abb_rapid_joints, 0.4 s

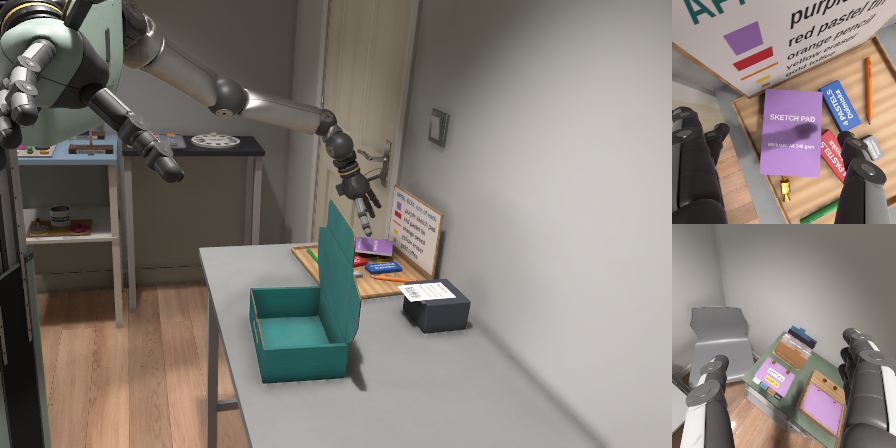R joints 37 124 -22 141 -71 -28 -121, 411 -576 560, 61 -61 -50, -51 -79 34, 126, tips 0 -75 145, 23 74 147, 0 74 147, -23 74 147. L joints 39 47 -21 41 -53 -23 134, 647 587 102, 45 0 -89, -5 -100 -2, 126, tips 0 73 145, 23 -98 133, 0 -71 147, -23 -98 133. Torso joints 889. Base. Camera 635 -1045 695, -5 94 -35, 99 8 8
T_ROB_R: MoveAbsJ [37.4,124.5,-22.5,141.4,-71.2,-28.1,-121.1], vmax, fine, tool0;
T_ROB_R: g_MoveTo 126.1;
T_ROB_R: Set_thumb [0.0,-75.3,145.1];
T_ROB_R: Set_index [23.0,73.7,146.7];
T_ROB_R: Set_middle [0.0,73.7,146.7];
T_ROB_R: Set_ring [-23.0,73.7,146.7];
T_ROB_L: MoveAbsJ [38.6,46.7,-21.3,41.1,-53.5,-22.9,133.6], vmax, fine, tool0;
T_ROB_L: g_MoveTo 126.1;
T_ROB_L: Set_thumb [0.0,73.1,145.2];
T_ROB_L: Set_index [23.0,-97.7,133.4];
T_ROB_L: Set_middle [0.0,-71.3,147.0];
T_ROB_L: Set_ring [-23.0,-97.7,133.4];
Set_torso [889.5];
Set_base [0.0,0.0,0.0];

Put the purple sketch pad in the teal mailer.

T_ROB_R: MoveAbsJ [37.3,124.5,-22.4,141.3,-71.2,-28.1,-121.1], vmax, fine, tool0;
T_ROB_R: Set_index [23.0,73.6,146.8];
T_ROB_R: Set_middle [0.0,73.6,146.8];
T_ROB_R: Set_ring [-23.0,73.6,146.8];
T_ROB_L: MoveAbsJ [37.8,44.1,-22.2,37.6,-49.7,-21.8,131.3], vmax, fine, tool0;
T_ROB_L: Set_index [23.0,-102.3,128.8];
T_ROB_L: Set_middle [0.0,-71.6,146.8];
T_ROB_L: Set_ring [-23.0,-102.3,128.8];
Set_base [0.0,-0.1,0.0];
